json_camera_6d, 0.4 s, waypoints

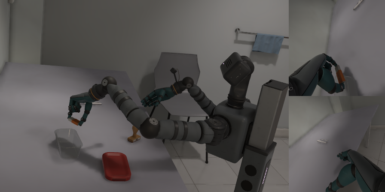R 29 37 2001, -65 65 -39, -58 -11 80, 96, tips 15 -12 123, 21 106 124, 4 106 125, -13 107 122, -28 104 102. L -290 97 1624, -41 91 1, 75 34 -57, 39, tips 13 -8 124, 15 -80 125, 6 -45 63, -10 -43 56, -22 -42 51. Camera 1535, 15 -93 -34
{"right": {"position": [0.029, 0.037, 2.001], "rotation": [-0.485, -0.750, -0.450, -0.584, -0.105, 0.805], "gripper": 0.096, "thumb": [0.015, -0.012, 0.123], "index": [0.021, 0.106, 0.124], "middle": [0.004, 0.106, 0.125], "ring": [-0.013, 0.107, 0.122], "little": [-0.028, 0.104, 0.102]}, "left": {"position": [-0.290, 0.097, 1.624], "rotation": [0.526, 0.221, 0.821, 0.747, 0.340, -0.571], "gripper": 0.039, "thumb": [0.013, -0.008, 0.124], "index": [0.015, -0.080, 0.125], "middle": [0.006, -0.045, 0.063], "ring": [-0.010, -0.043, 0.056], "little": [-0.022, -0.042, 0.051]}}

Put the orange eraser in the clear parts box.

{"right": {"position": [0.029, 0.037, 2.000], "rotation": [-0.484, -0.751, -0.450, -0.584, -0.106, 0.805], "gripper": 0.096, "thumb": [0.015, -0.012, 0.123], "index": [0.021, 0.106, 0.124], "middle": [0.004, 0.106, 0.125], "ring": [-0.013, 0.107, 0.122], "little": [-0.028, 0.104, 0.102]}, "left": {"position": [-0.298, 0.129, 1.530], "rotation": [0.794, 0.338, 0.505, 0.374, 0.384, -0.844], "gripper": 0.024, "thumb": [0.014, -0.021, 0.123], "index": [0.016, -0.069, 0.124], "middle": [0.006, -0.045, 0.063], "ring": [-0.010, -0.043, 0.056], "little": [-0.022, -0.042, 0.051]}}
